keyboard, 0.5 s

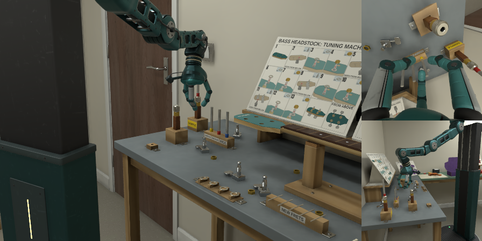R 61 366 1581, 11 97 21, 30 -24 92, 32, tips 0 -24 152, 21 12 153, -21 12 153. Base. Camera 1362, 0 26 96, 100 0 0

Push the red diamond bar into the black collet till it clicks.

> d31 r3 s6 k7 q46 l4
